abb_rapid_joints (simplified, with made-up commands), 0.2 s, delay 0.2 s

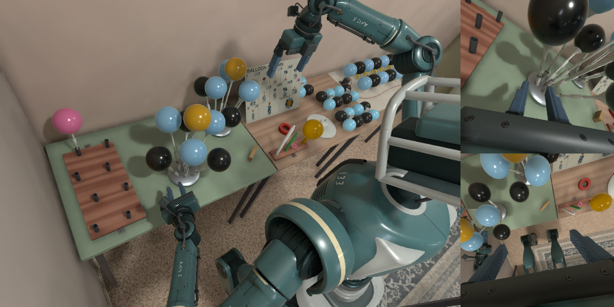R joints 134 11 -112 67 -46 97 -130, 477 -54 469, 0 0 -100, 0 -100 0, 110. L joints -30 60 -8 122 -19 -17 94, 419 301 93, 88 -25 -39, -8 -91 40, 29. Torso joints 305. Base. Camera 43 534 908, 41 -47 -78, -51 -83 23
T_ROB_R: MoveAbsJ [134.0,11.4,-112.3,67.3,-46.3,97.3,-129.8], v10, fine, tool0;
T_ROB_R: g_MoveTo 110.0;
T_ROB_L: MoveAbsJ [-30.2,60.0,-7.7,122.4,-18.5,-17.5,94.4], v10, fine, tool0;
T_ROB_L: g_MoveTo 29.5;
Set_torso [305.0];
Set_base [0.0,0.0,0.0];

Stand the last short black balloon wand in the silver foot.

T_ROB_L: MoveAbsJ [-37.9,58.7,-1.3,124.6,-20.3,-15.8,94.7], v200, fine, tool0;
Set_base [-0.1,-0.2,0.0];
